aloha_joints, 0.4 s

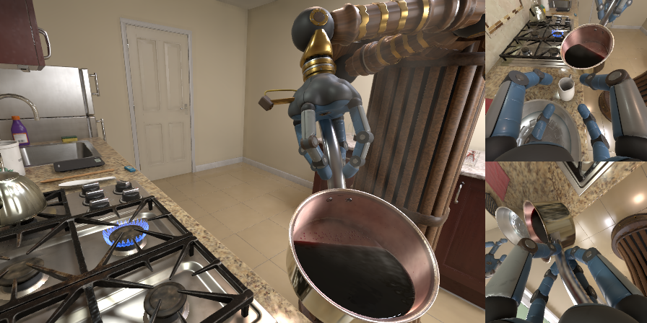R joints -73 105 97 108 104 84 -41, 666 91 1210, 17 40 -90, -98 -3 -19, 16, tips 0 -26 177, 9 0 178, -1 10 178, -25 2 178. L joints 13 96 128 46 -82 -114 -2, 807 409 1168, 5 -87 -50, -68 -39 62, 79, tips 0 50 179, 49 0 179, 0 -49 179, -50 0 179. Torso joints 453. Camera 1064 300 1353, -62 -73 -30, -77 64 3
[0.221, 1.671, 2.237, 0.808, -1.435, -1.984, -0.028, 0.40, 0.000, 0.050, 0.179, 0.049, 0.000, 0.179, 0.000, -0.049, 0.179, -0.050, 0.000, 0.179, -1.273, 1.824, 1.694, 1.885, 1.814, 1.473, -0.713, 0.08, 0.000, -0.026, 0.177, 0.009, 0.000, 0.178, -0.001, 0.010, 0.178, -0.025, 0.002, 0.178, 0.453]

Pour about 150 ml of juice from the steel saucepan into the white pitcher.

[0.220, 1.670, 2.237, 0.810, -1.435, -1.983, -0.031, 0.40, 0.000, 0.050, 0.179, 0.049, 0.000, 0.179, 0.000, -0.049, 0.179, -0.049, 0.000, 0.179, -1.289, 1.810, 1.698, 1.888, 1.839, 1.451, -0.731, 0.01, 0.003, -0.012, 0.169, -0.032, 0.005, 0.140, -0.006, -0.032, 0.140, 0.000, -0.011, 0.163, 0.455]
